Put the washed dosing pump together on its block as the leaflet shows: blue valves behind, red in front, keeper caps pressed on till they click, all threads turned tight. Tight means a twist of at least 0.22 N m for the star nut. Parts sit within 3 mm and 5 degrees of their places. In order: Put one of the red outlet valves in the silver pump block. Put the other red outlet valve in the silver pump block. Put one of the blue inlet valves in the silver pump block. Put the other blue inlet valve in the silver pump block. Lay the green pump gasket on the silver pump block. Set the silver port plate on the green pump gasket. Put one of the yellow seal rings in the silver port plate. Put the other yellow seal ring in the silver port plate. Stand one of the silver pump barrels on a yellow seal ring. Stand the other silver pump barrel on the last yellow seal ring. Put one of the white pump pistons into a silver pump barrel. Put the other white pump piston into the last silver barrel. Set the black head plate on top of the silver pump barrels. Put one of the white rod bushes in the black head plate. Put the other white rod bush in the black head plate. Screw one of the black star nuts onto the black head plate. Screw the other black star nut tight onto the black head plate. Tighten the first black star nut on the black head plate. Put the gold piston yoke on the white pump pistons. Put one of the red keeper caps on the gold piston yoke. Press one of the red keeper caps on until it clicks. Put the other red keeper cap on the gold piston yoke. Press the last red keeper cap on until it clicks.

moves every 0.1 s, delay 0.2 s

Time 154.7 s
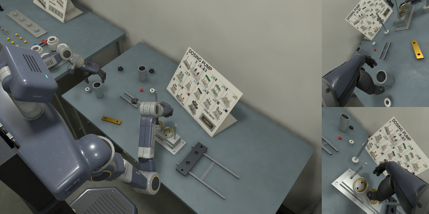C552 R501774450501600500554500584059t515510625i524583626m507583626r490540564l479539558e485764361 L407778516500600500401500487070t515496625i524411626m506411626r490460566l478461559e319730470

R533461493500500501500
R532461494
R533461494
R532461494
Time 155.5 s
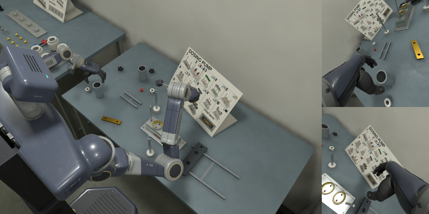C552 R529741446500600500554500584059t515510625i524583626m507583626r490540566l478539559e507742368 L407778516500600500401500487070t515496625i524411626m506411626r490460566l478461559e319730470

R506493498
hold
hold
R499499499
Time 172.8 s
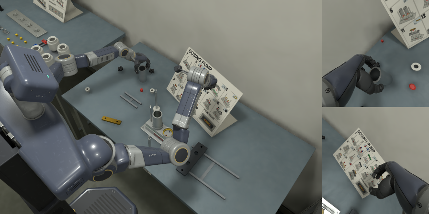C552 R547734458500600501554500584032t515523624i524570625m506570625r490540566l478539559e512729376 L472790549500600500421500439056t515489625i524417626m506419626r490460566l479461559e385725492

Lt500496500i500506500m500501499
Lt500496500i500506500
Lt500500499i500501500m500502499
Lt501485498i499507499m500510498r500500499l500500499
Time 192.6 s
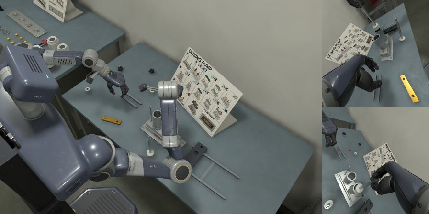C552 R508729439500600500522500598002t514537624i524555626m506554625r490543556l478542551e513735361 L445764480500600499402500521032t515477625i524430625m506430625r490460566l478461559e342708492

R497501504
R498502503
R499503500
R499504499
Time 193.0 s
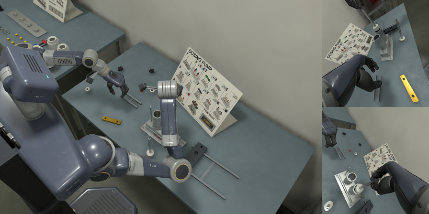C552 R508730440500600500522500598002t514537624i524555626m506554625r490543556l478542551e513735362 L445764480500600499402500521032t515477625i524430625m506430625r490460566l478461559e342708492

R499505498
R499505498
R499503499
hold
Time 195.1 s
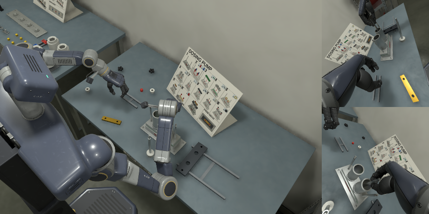C552 R508757439500600500522500598002t514537624i524555626m506554625r490543556l478542551e500753352 L445764480500600499402500521032t515477625i524430625m506430625r490460566l478461559e342708492

R499500499t503509497i498492497 L503499493
Rt501503499i500497499m500499500 L508497485e511493505
Rt500499500i500501500m500501500 L514495476e519489508
Rt500498500i500502500m500503500 L519494468
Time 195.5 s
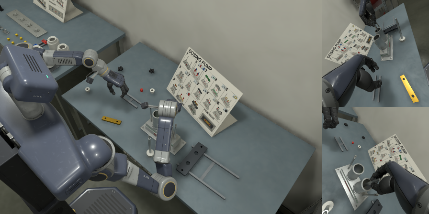C552 R508758439500600500522500598002t514537624i524555626m506554625r490543556l478542551e500753352 L445764479500600499402500521032t515477625i524430625m506430625r490460566l478461559e343708492

Rt500497500i500503500m500504500 L524493462
Rt500496500i500504500m500505500 L526492459
Rt501489500i499513499m500512500r500500503l500498504 L527492458e545492507
R499498499t501491500i499511499r500499504l500499503 L526492457e548491504
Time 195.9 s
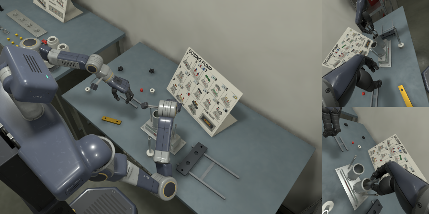C552 R508758439500600500522500598008t514534624i524557626m506556625r490543556l478542551e500753352 L453762467500600499402500521032t515477625i524430625m506430625r490460566l478461559e354704496

R499491498t501495500i500507499r500498507l501498505 L526492458e549492501
R499482499r500499504l500500503 L526492458
R500473499r500501503l500500503 L526491458
R499470499r500500502l500500502 L526492458
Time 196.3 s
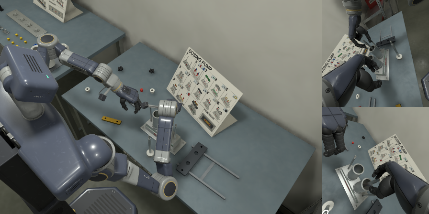C552 R508756439500600500522500598028t514525624i523569625m506568625r490541560l478540555e500753352 L465758448499600500402500521032t515477625i524430625m506430625r490460566l478461559e374701498

R499476499500498500500r500500502 L526493458e550497484
R500484499500496500500l501500501 L525495459e547496482
R505490499500492500500r500499501l501500501 L522499463e541499481
R511494498500489500500r500499501 L518505469e534504482
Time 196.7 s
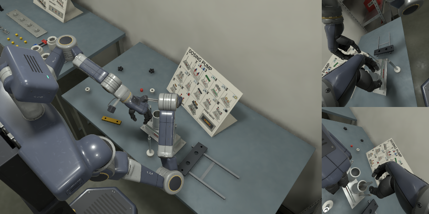C552 R508746439500600500522500598028t515525624i524569625m506568625r490541564l478540558e506746356 L475756432499600499402500521032t515477625i524430625m506430625r490460566l478461559e397699493

R521504496500486500500r500499501l500499501 L511509481e521505489
R530515495500485500500 L504511491
R535523493500484500500 L500507497
R534527491500483500500
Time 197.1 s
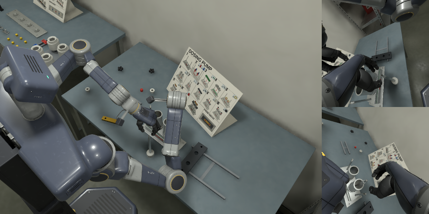C552 R514744438500600500505500600028t515525624i524569625m506568625r490540565l479539559e508744355 L485757417499600500402499521032t515477625i524430625m506430625r490460566l478461559e411700486

R530530485500483500500
R525530479501482499500
R519530472501482499500e497502486
R514531467500482499500
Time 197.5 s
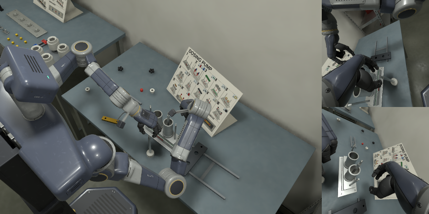C552 R529755433499600500480500598028t515525624i524569625m506568625r490540566l478539559e507745351 L485759416500600500402500521032t515477625i524430625m506430625r490460566l478461559e412701485

R509532465500481500500
R505533468500481500500
R503536473499482499500
R502539479499482499500
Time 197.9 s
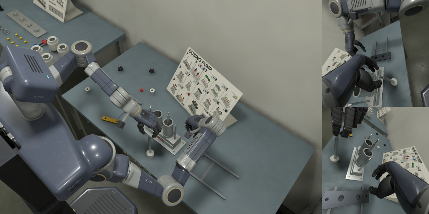C552 R536768422500600500458499591028t515525624i524569625m506568625r490540566l478539559e505747345 L485759416500600500402500521032t515477625i524430625m506430625r490460566l478461559e412701485

R500541487500483500500
R499539493500484500500
R499530496500488499500
R499519498500493499500
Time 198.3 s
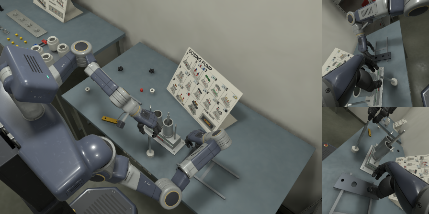C552 R538787410499600500432499574028t515525624i524569625m506568625r490540566l478539559e503749343 L485759416500600500402500521032t515477625i524430625m506430625r490460566l478461559e412701485

R499509500500497500500
hold
hold
R498498500500500499500
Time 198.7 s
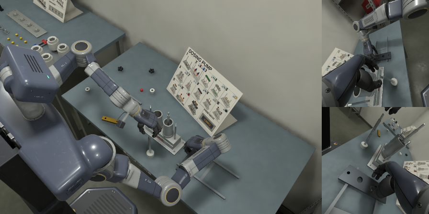C552 R538797410499600500424499565028t515525624i524569625m506568625r490540566l478539559e503749346 L485759416500600499402500521032t515477625i524430625m506430625r490460566l478461559e412701485

hold
hold
hold
hold
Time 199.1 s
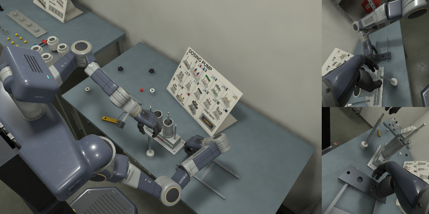C552 R538796410500600500424500565028t515525624i524569625m506568625r490540566l478539559e503749346 L485759416500600500402500521032t515477625i524430625m506430625r490460566l478461559e412701485

hold
R498499501 L498499501
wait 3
Rt500499500i500502501
Rt500491501i500511502m500506501r500499505l501500501
Rt500478502i499522502m500519502r499502527l501498514
Rt500469500i497530499m499530501r496528551l499510538
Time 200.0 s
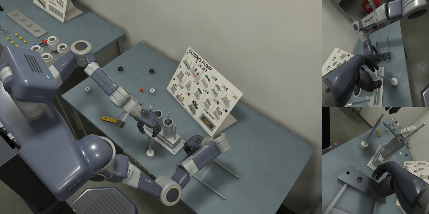C552 R538796410500600500424500565029t515525624i524569625m506568625r490540566l478539559e503749346 L485759417500600499402500521032t515477625i524430625m506430625r490460566l478461559e411701485

Rt501472497m498525500r497560548l494542546
Ri498514497m498519498r499557526l492562527
Rr501538503l495550505
Rr501516498l499525494
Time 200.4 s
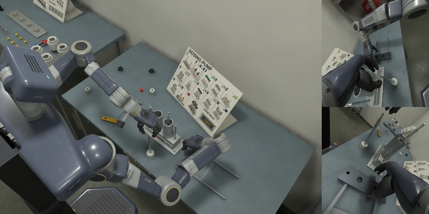C552 R538796410500600500424500565089t515495625i522600626m505597627r487567619l477550600e503749346 L485759417500600499402500521032t515477625i524430625m506430625r490460566l478461559e411701485

Rl500510495
L498504500
L498513500500501500500
L499521500
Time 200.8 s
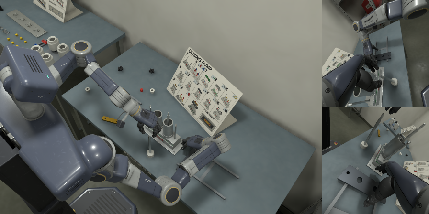C552 R538796410500600500424500565096t515488623i521604625m504606625r488606622l472601604e503749346 L485759417500600500402500521032t515477625i524430625m506430625r490460566l478461559e411701485

L499525500
L498525500
L498522499e501511498
Re503496499 L498514500
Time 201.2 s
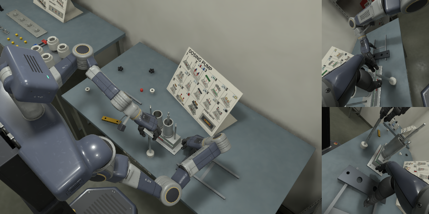C552 R538796410500600500424500565096t515488623i521604625m504606625r488607622l472603603e503749346 L485767417499600500402499522032t515477625i524430625m506430625r490460566l478461559e411706485

L498505500
hold
hold
hold
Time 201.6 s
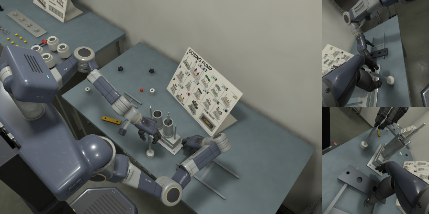C552 R538796410500600500424500565096t515488623i521604625m504606625r488607622l472603603e504748345 L485773417500600500402500522032t515477625i524430625m506430625r490460566l478461559e411709485

Lt500494500i500505500m500505500
hold
Li500505500m500505500
Lt500495500i500505500m500505500
Lt500496500i500505500m500505500
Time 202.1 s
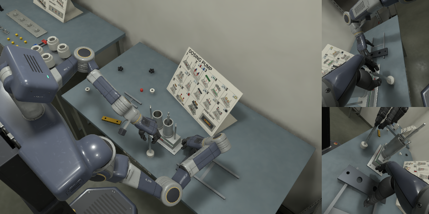C552 R538796410500600500424500565096t515488623i521604625m504606625r488607622l472603603e504749345 L485773417500600499402500522024t515473625i524433625m506433625r490460566l478461559e411709485

L499500500t500496500i500506500m500505500
Lt500495500i500506500m500505500
Lt500495500i500506500m500505500
Lt500495500i500506500m500505500
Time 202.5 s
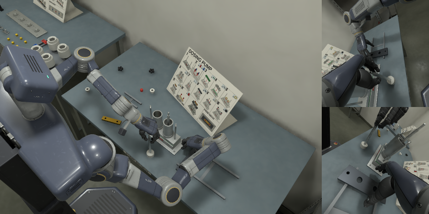C552 R538796410500600500424500565096t515488623i521604625m504606625r488607622l472603603e504749345 L485774417500600500402500522012t515467625i524440626m506440625r490460566l478461559e411709485

Lt500499500i500506500m500505500
Lt500498499i499502499m500501499
Lt500493497i499503498m500502498r500500499
Lt501487496i498504498m500503498r500500497l501500498
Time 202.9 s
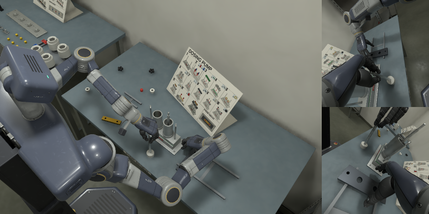C552 R538796410500600500424500565096t515488623i521604625m504606625r488607622l472603603e504749345 L485774417500600499402500522005t515465625i525445626m506444626r490460566l478461559e411709485

Lt501486496i498506498m500505498
Lr500500497l501499497
Lt501489496m500506497r500500497
Li499507497r500500497l501500498
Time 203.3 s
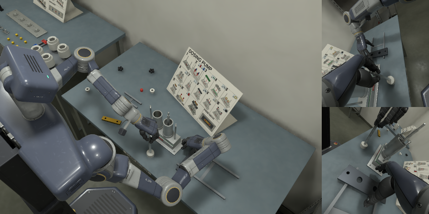C552 R538796410500600500424500565096t515488623i521604625m504606625r488607622l472603603e504749345 L485774417500600499402500522003t515463624i524445626m506444625r490460564l479461558e411709485

Lr500500497l500500498
hold
Rt500508502i500492501m500492500r500492500l500493504 L498495499r500499497l500500498
Rt500512502i500488501m500488500r500488500l500490505 L498489499
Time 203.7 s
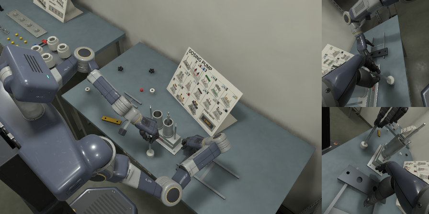C552 R538796410500600500424500565096t515488623i521604625m504606625r488607622l472603603e504749345 L485774417500600500402500522003t515463624i524446625m507444625r490460560l479460555e411709485

Rt500515501i500491500m500488500r500489499l500490505 L499480500501497500500t502489497r500499497l500499498
Rt499511500i500495498m500490500r500490500l500495502 L499470500501494500500
Rt499502499i500501499m500495500r500496500 L498460499500491500500e505479498
Rt500502500i500497500m500496500r500496500e501500502 L498452499500489500500i498506498r499499499l500499499e505472497
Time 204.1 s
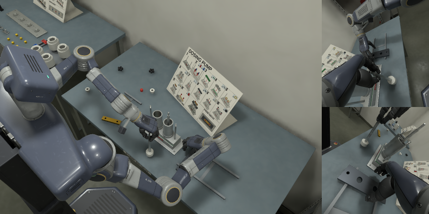C552 R538796410500600500424500565076t516502625i521591626m504593625r488594622l472592608e504749345 L485768417499600500402499519003t515463624i524446625m507444625r490459557l479460552e412707485

Rt500503500i500498500m500499500 L499447501500487500500e506469495
Rt500502500m500499500 L500445504500486500500e505469494
Rt500503500m500499500 L502449512500485500500r500498499e501472496
Rt500499500i500499500 L504456521500485500500e496476499
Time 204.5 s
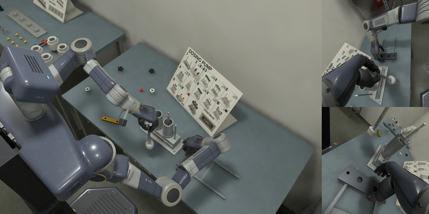C552 R538796410500600500424500565068t515506625i521589626m504589625r488589622l472591609e504749345 L485747417500600500400500502003t516463624i524445626m507444625r490458556l478458551e414696483

L506465531500485500500e492482502
L509472541500485500500e488486505
L511479547500487500500
L511485546501489500500
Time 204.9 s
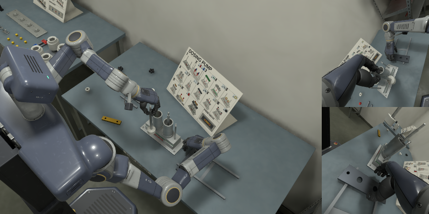C552 R538796410500600500424500565068t515506625i521588626m504588625r488589622l472591609e504749345 L488729428500600500402500479003t516463624i524445626m507444625r490457556l478458551e412685483

L509492540501490500500
L506498531501490500500
L504503520500491500500e498499501
L501506510500493499500
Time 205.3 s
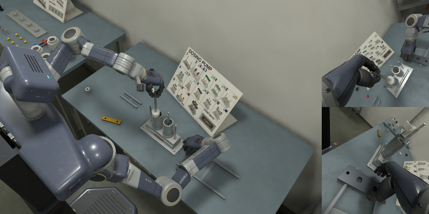C552 R538796410500600500424500565068t515505625i521588626m504588625r488589622l472591609e504749345 L493724447499600500407500463003t516463624i524445626m507444625r490457556l478458551e408684486

L499508504501495499500
L498510501
L498508500
hold
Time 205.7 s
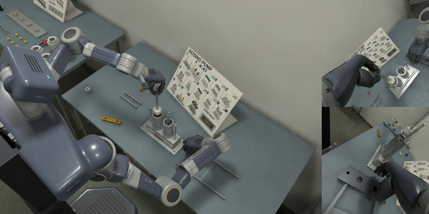C552 R538796410500600500424500565068t515505625i521588626m504588625r488589622l472591609e504749345 L495728451500600500411500454003t516463624i524445626m507444625r490457556l478458551e407684486

hold
hold
hold
hold
